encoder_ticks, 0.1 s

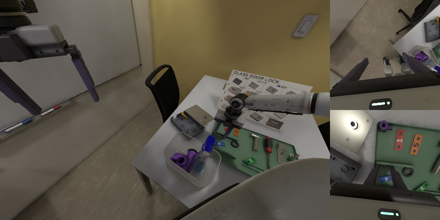R joints 90 80 -120 95 -93 60 70, 376 -491 26, 0 1 -100, -81 -59 0, 44. L joints 128 25 -105 83 -57 97 -125, 465 121 407, 0 0 -100, 0 -100 0, 128. Torso joints 372. Base. Head -23 43. Camera 146 -32 596, 67 -29 -68, -39 -92 0
3069,2959,685,3128,995,2729,2840,44,3503,2333,853,2989,1404,3148,628,128,372,0,0,2048,1787,2537

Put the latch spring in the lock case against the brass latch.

3058,2951,682,3119,995,2717,2842,44,3503,2333,853,2990,1404,3148,628,128,372,0,0,2048,1787,2537
